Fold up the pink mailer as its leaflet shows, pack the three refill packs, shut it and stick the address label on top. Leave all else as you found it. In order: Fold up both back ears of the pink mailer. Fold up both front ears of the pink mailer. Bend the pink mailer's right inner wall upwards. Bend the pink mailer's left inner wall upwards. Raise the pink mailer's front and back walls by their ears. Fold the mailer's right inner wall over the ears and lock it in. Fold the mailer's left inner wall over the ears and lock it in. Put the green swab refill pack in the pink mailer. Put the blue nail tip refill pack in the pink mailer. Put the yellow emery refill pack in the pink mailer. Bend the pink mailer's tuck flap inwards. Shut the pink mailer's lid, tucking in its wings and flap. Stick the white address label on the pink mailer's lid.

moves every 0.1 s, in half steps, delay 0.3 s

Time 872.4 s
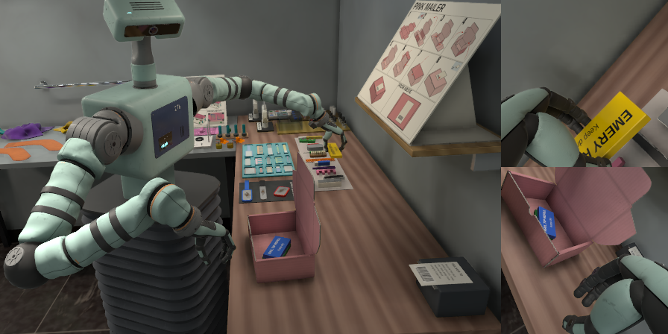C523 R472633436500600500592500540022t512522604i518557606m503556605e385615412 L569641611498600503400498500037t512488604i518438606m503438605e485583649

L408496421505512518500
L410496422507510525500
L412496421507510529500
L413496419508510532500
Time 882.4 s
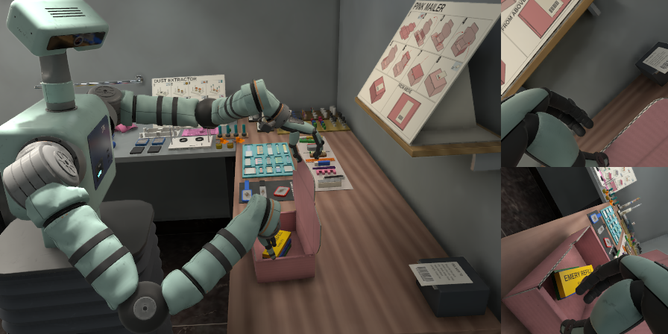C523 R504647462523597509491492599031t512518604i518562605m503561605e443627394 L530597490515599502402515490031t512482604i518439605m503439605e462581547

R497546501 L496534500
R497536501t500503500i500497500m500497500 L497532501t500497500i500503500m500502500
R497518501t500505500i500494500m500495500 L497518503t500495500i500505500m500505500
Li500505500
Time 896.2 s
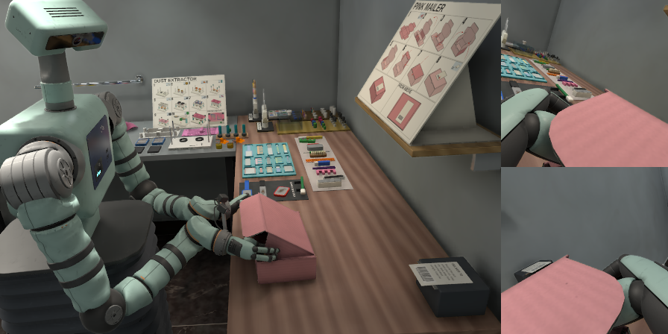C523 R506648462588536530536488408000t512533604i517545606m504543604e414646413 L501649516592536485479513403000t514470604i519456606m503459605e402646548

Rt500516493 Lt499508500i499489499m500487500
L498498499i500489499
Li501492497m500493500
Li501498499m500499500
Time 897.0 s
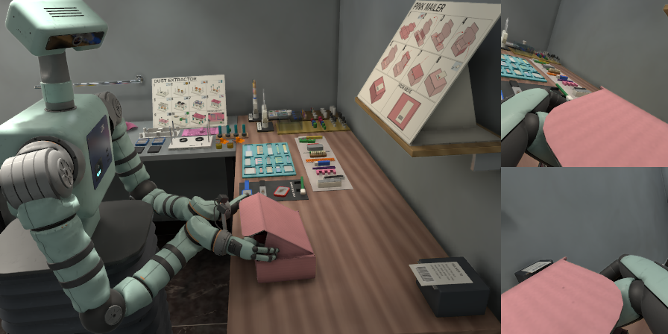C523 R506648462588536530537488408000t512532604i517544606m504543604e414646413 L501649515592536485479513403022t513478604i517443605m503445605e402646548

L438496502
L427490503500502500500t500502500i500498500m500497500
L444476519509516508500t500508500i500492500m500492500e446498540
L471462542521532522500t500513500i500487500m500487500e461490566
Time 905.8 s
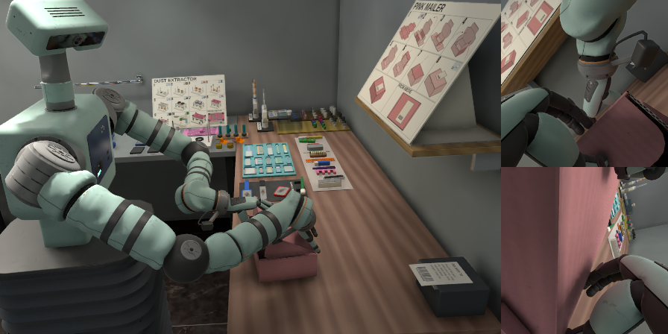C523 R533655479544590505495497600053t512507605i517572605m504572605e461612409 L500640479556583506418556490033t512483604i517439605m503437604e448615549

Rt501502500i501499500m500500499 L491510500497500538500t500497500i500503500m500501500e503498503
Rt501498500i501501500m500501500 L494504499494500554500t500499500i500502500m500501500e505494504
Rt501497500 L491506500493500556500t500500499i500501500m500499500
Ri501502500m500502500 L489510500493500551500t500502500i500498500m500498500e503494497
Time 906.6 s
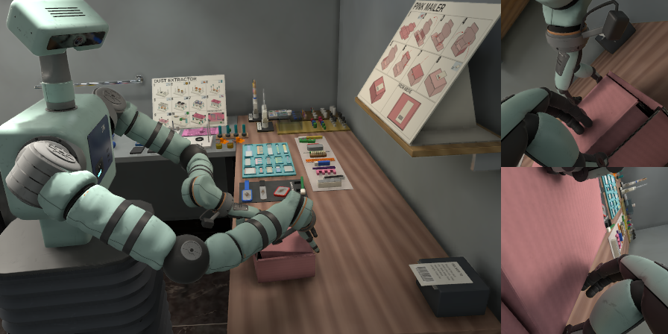C523 R533655479543590505494497600048t513510605i518570605m504571605e461612408 L495649479522598502403522488034t513483603i517437605m503435604e446617548

R546422524501532503500t500511500i500488500m500488500 L497510501499500506500t500507501i500491500m500494501
R549434543501546503500t500501500i500498500m500497500 L497504501t500505501i500492500
R553442553503554503500t500506499i500496500m500498500 L497496503t500496501i500501501m500503501
R554448556504558502500t500501500m500498500 L496466509499506502500t500489501i500511501m500509501
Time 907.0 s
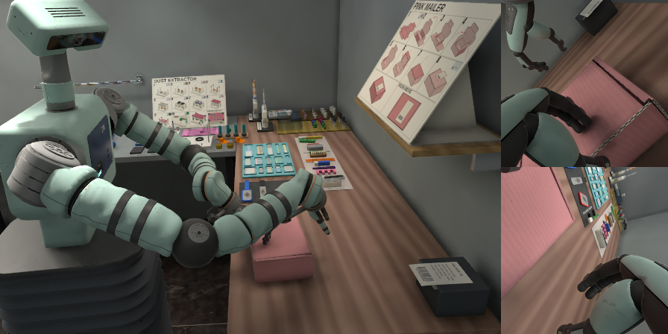C523 R542639480543590502504496600039t513514605i518565605m504566605e466605410 L493652478504600500401504488042t512487603i517433605m503432604e447617547

R550454550506560501500t500504500i500495500m500495500 L496436520499512502500t500487500i500512500m500512500
R535464524512556497500t500503500m500499500 L490438537502526501500t500495500i500512500m500508500
R516476489517552490500t501511498i500493499m500497499 L484456552501538503500t500495500m500506500
R493492447525546482500t500503500i500498500m500499500 L482472562503546503500t500497499i500502499m500501499e489464600
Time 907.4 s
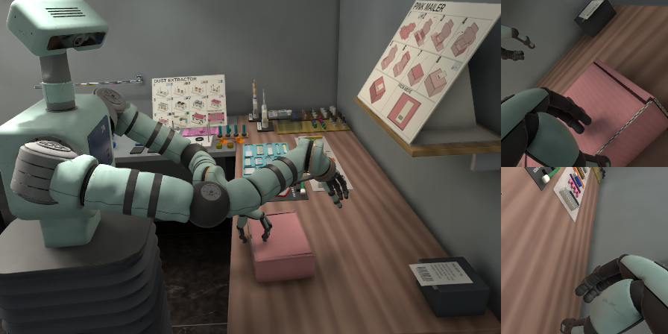C523 R554628490537592487544495590029t513519605i518560605m504561605e472593426 L493647480503600500400503491035t512483605i517436606m503436606e447616548

R475508411534542478500t500499500i500501500m500498500 L482480566503552503500t501490498i500505499m500503499
R466518392537540475500 L481484568502554505500t500499500i500502500m500501500
R463520384537540475500t500497500 L481484570502556505500t501495499i500505499m500503500
R462520386537540475500 L482484573500556504500t500503501i500499501m500500501
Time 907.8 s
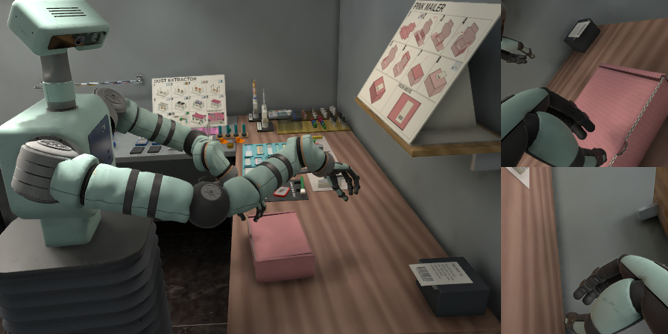C523 R556624485540591488572477565019t513525604i518555605m504559605e471593425 L490639492502600500402502521021t512477604i517444605m503443605e447610564

R463524388536538472500 L483484575500554504500i500498500
R470530398533536473500 L481484575503554503500
R481538407529532473500 L483486569501550503500
R505558433521524472500 L491490542499532502500t500501500
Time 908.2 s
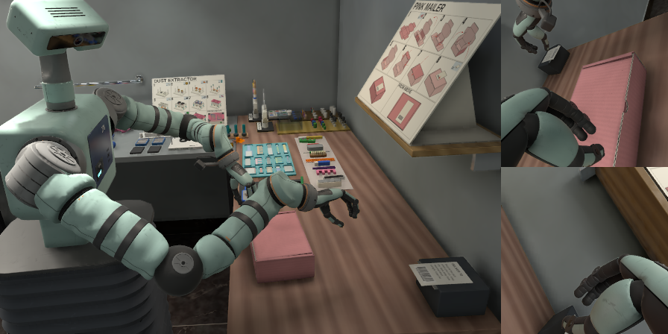C523 R549628461555584499580448531024t513521604i518557605m504558605e459614402 L486636507499600501419498559016t513474604i517447605m503445605e438602585

R523572462514514473500
R518552484505506483500 L499498502
hold
L498498499
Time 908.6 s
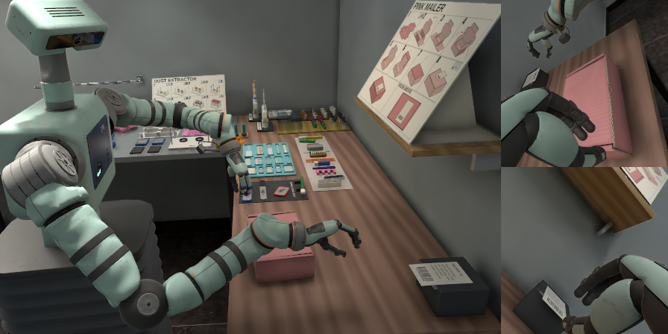C523 R549638444571570502570429503024t513521604i518557605m504558605e442629398 L483634519499600502440497580019t513476605i517445605m503444606e429595596

hold
hold
hold
hold
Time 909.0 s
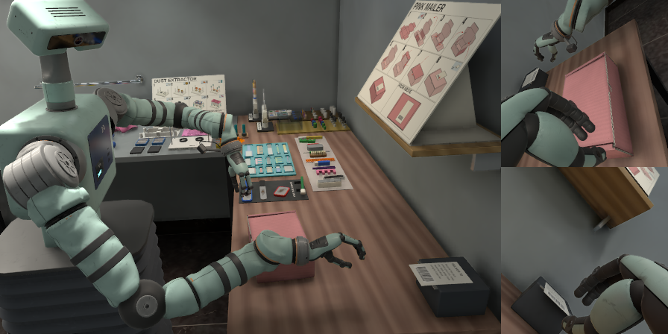C523 R551643443574567501567426501024t513521604i518557605m504558605e439632402 L484634519498600502440497580019t513476605i517445605m503444606e429595597

hold
R498498499 L497496497
hold
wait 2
B504499500
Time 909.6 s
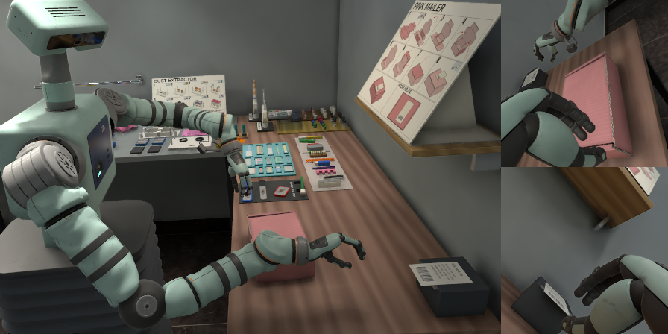C523 R551643443574567501567426501024t513521604i518557605m504558605e439632402 L484634518498600502440497580019t513476605i517445605m503444606e430595596

B515496500
B530492500
B541490500
L515504496501500503500 B544489500
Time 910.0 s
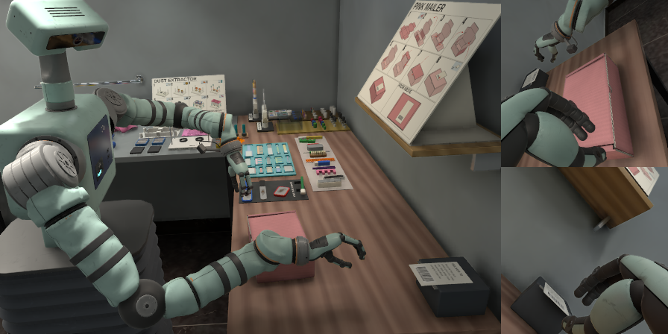C523 R551642443575567501567425501024t513521604i518557605m504558605e440632402 L484633518498600502440497580019t513476605i517445605m503444606e430595596

L509502500 B541490500
B531492500
B516496500
hold
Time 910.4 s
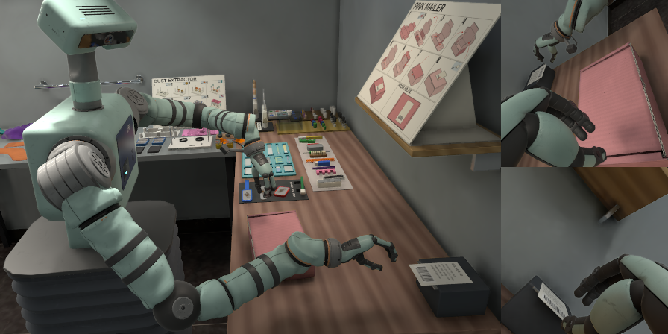C523 R571644440574567501567426501024t513521604i518557605m504558605e456632400 L504634515497600503440496580019t513476605i517445605m503444606e447595594

hold
hold
hold
hold
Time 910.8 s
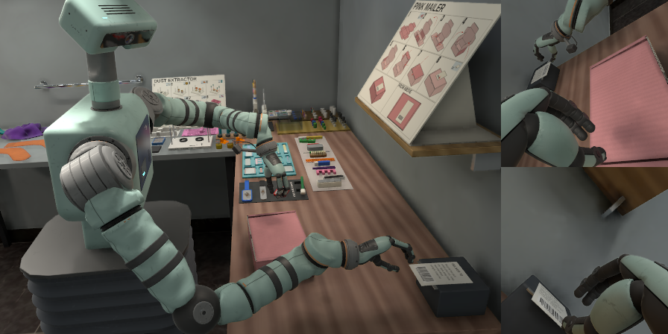C523 R576643439574567501567426501024t513521604i518557605m504558605e464633397 L509634515498600503440497580019t513476605i517445605m503444606e455594593

hold
hold
hold
hold
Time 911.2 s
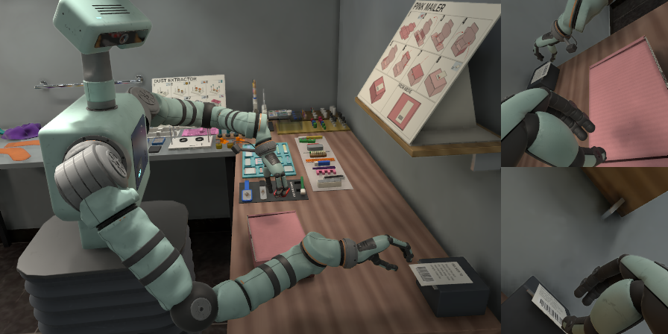C523 R576643439574567501567426501024t513521604i518557605m504558605e465632398 L509634515497600503440496580019t513476605i517445605m503444606e455595593

R518512499501500498500
R540530498500500496500
R545532498500500496500
R540524498500500496500
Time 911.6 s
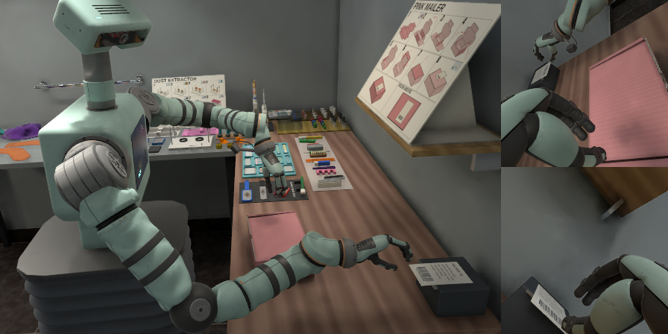C523 R576643439575567501567425501024t513521604i518557605m504558605e465633398 L509634515498600503440497580019t513476605i517445605m503444606e455595593

R538510499
R532500501t500502500i500497500m500498500
R518498499t500504500i500495500m500495500
R503498499t500504500
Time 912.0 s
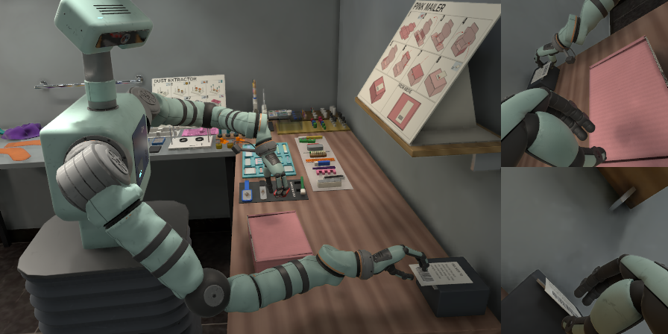C523 R586650439577564501564423501024t513521604i518557605m504558605e470630405 L509634515498600503440497580019t513476605i517445605m503444606e455595593

R494500499t500504500i500495500m500495500
R492500499t500503500i500495500m500495500
R492500499t500503500i500495500m500495500
Rt500503500i500495500m500495500
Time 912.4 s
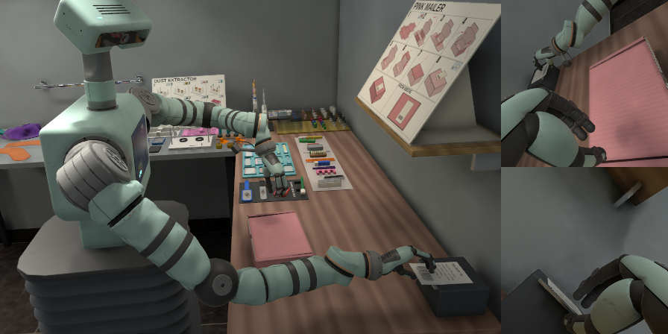C523 R590650439577564501564423501017t513524604i518553605m504554605e474627409 L509634515498600503440497580019t513476605i517445605m503444606e455595593

R494500499t500504500i500495500m500495500
R494500499t500504500i500494500m500495500
Rt500504500i500499499m500499499
Rt500503499i499496498m500498498
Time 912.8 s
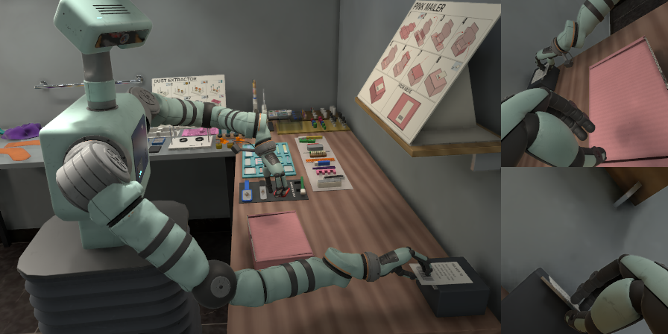C523 R589651439577564501564423501007t513528604i518547606m504547605e473628409 L509634515498600503440497580019t513476605i517445605m503444606e455595593

R496496498t500506498i499494497m500496498
R496490498
R496478498
R498460499i499494498
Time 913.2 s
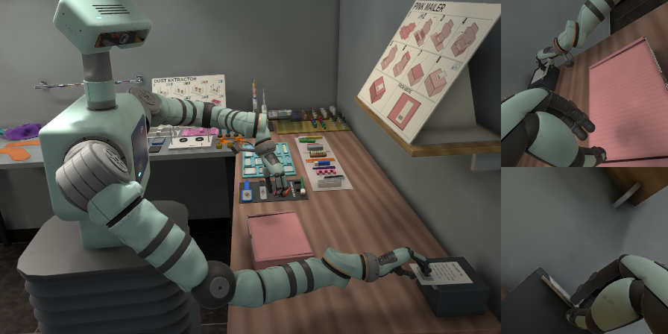C523 R588651439577564501564423501005t513530604i518547606m504548606e473628409 L509634515498600503440497580019t513476605i517445605m503444606e455595593

R503430499500500496500t500505498i500494498m500497499e511488481
R504406500500500489500t501506498e516482479
R495404507501500487500t501507498i500495499m500497499
R480416515501498487500
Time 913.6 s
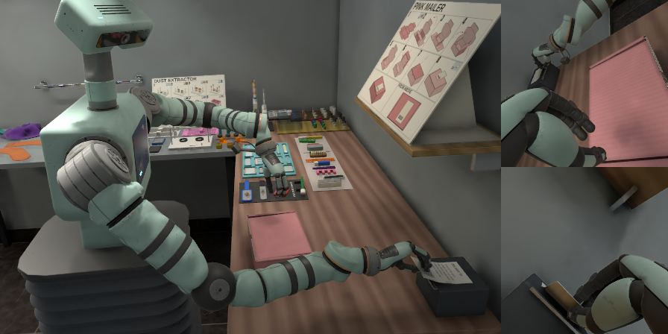C523 R589646439577564501564423501000t513533604i517543605m504544605e473628407 L509634515498600503440497580019t513476605i517445605m503444606e455595593

R450444531500498491500t501508497i499495498
R422472545501498494500i499494497m500497498
R402490551500496496500i499494498e445542500
R393498556e439542504
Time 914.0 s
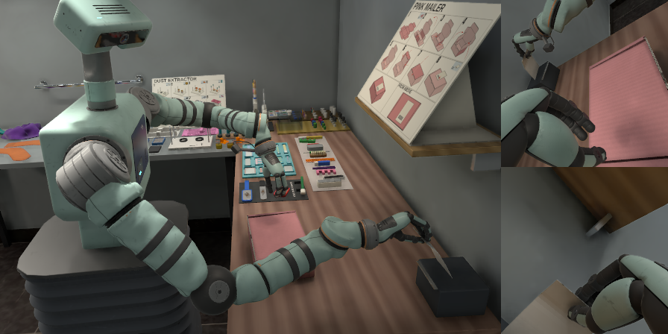C523 R586627441582557502557418501000t513533604i518542605m503544605e474627403 L509634515498600503440497580019t513476605i517445605m503444606e455595593

R390502557501498498500e437542514
R390502557501496498500
R391504560501496498500
R392504558e435530524
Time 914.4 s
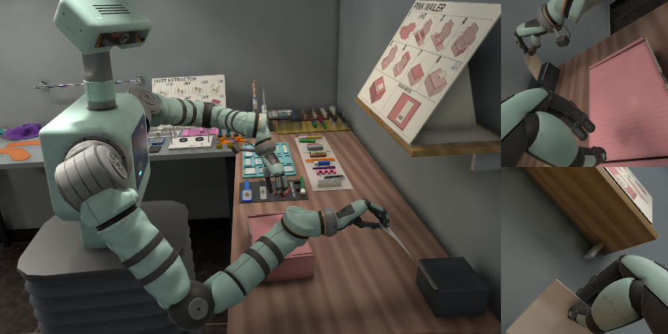C523 R565625453583555504555417503000t513533603i517542605m503543604e462635403 L509634515498600503440497580019t513476605i517445605m503444606e455595593

R390504559501496498500e450520511
R390502559e462512503
R390504557501496498500e462510508
R392504558499496497500e453514519
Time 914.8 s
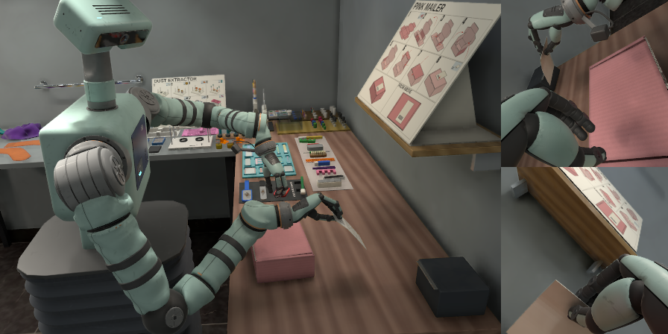C523 R541626466584555506554416504000t513533603i517542605m503543604e448643407 L509634515498600502440497580019t513476605i517445605m503444606e455595593

R390504557499496497500e443514530
R397502556e445512531
R436500533
R477500512
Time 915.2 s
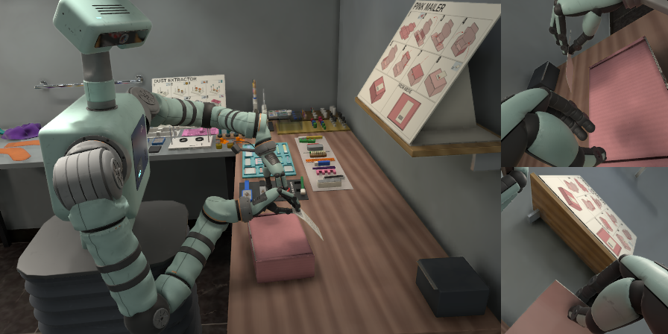C523 R521627477584554508553416505000t513533603i517542605m503543604e438646409 L509634515498600503440497580019t513476605i517445605m503444606e455595593

hold
hold
hold
hold
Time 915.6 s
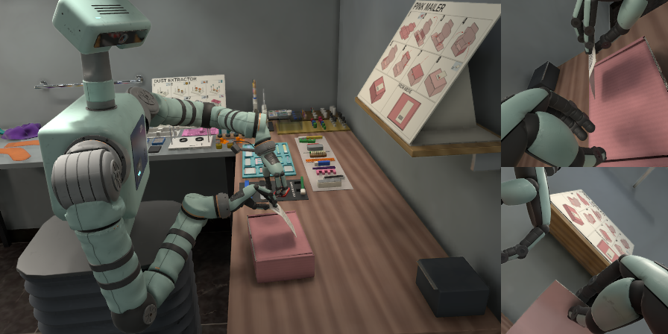C523 R506628485584553508553415506000t513533603i517542605m503543604e430648414 L509634515498600502440497580019t513476605i517445605m503444606e455595593

R494496498
hold
hold
hold
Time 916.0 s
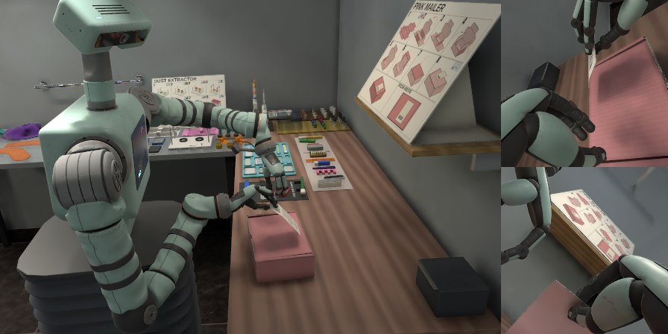C523 R507628485584553509553415506000t513533603i517542605m503543604e430648414 L509634515498600502440497580019t513476605i517445605m503444606e455595593

R502512494513492501500 L500500491
R505526493521486502500 L498504484
R504528495514490502500 L499506482
R499522497 L499506482
R490518498501500498500t500508497 L499506482
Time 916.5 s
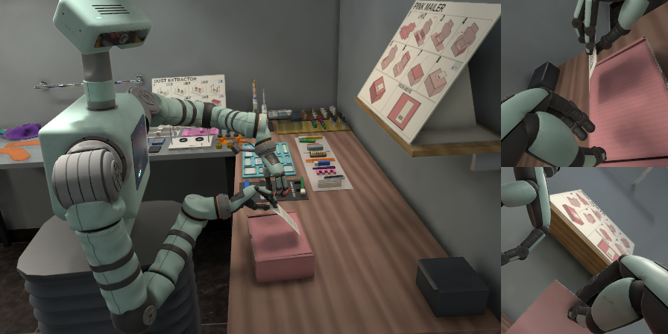C523 R507629485584553513553415504000t513533603i517542605m503543604e430648412 L509634514498600502440497580019t513476605i517445605m503444606e455595592

R484520497502500496500 L500508485
R477524497502500494500 L500508485500502500500
R476528496501500494500 L499506482
R476534496501500494500 L499504482
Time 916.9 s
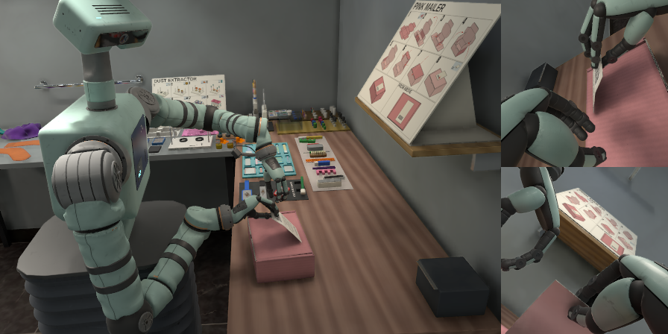C523 R507635484583552520553415501000t513533603i517542605m503543604e429648408 L509636511498600503440497580019t513476605i517445605m503444606e457597590

R477538497501500494500 L499506482501500498500
R482534497501500494500e497498492 L499506482
R488528497500500496500e502500494 L499506482
R493520497e501500498 L499506482
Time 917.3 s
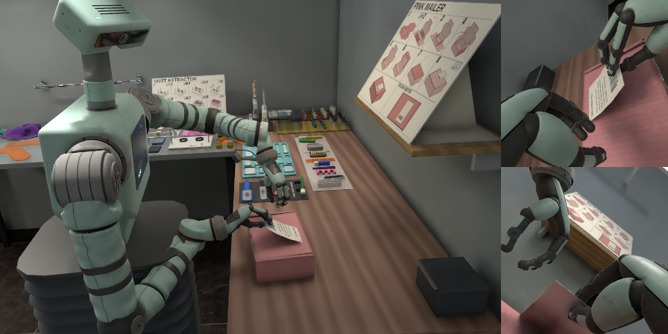C523 R502641484585548520549413500000t512533603i517542605m503543604e425648406 L509638507498600503441496580019t513476605i517445605m503444606e459599587

R494512498501500498500 L500506485
L500502489
R498500499
hold
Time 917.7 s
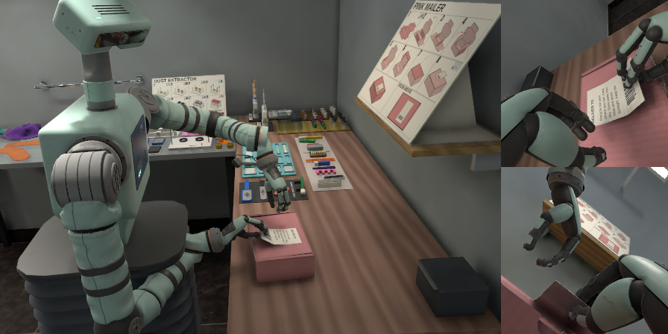C523 R499648484587545520546411500000t513533603i517542605m503543604e424648405 L510640504498600503441496580019t513476605i517445605m503444606e461601585

hold
L500506470
L503518442
L503526442
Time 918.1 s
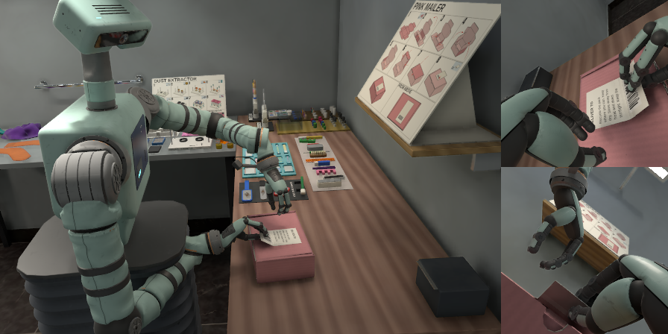C523 R499649484587545520546411500000t512533603i517542605m503543604e424647405 L510641503498600503440497580019t513476605i517445605m503444606e461602584

L501532457
L500532476
Rt500506498i500496498 L499526493
Rt500502500i500499500m500499500 L498520499
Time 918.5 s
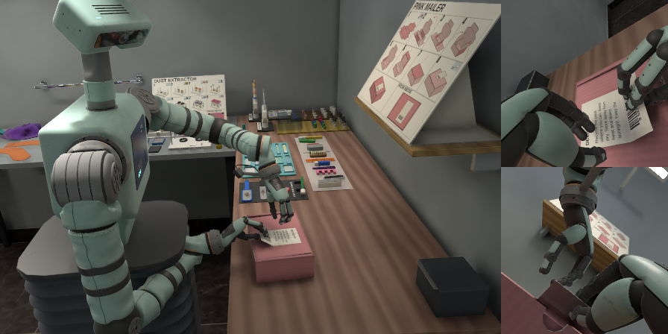C523 R499649484587545520546411500000t512533603i517542605m503543604e424647405 L511645494498600503441496580020t513477605i517445605m503444606e465606576

Rt500499500i500501500m500501500 L497514501
R500494500t500499500i500501500m500502500 L497512503i500499501m500499500
R502492501t500498500i500504501m500502500
R498492499t500498499i500505500m500503500 Li500498502
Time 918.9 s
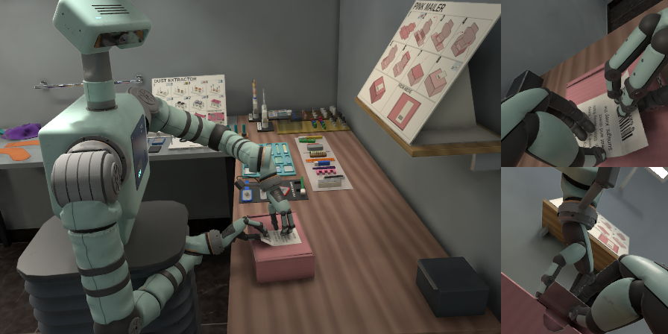C523 R499649484587545520546411500000t512532604i518542605m503543604e424647405 L511651490498600503440497580019t513477605i517446605m503445605e465609573

R492492499t500495499i500509500m500506500 Lm500499501
R484492497t500495500m500507501 Li501497502
R476492496t500496500i500508499 Li501495502
R467494496t500498500 Li500493502
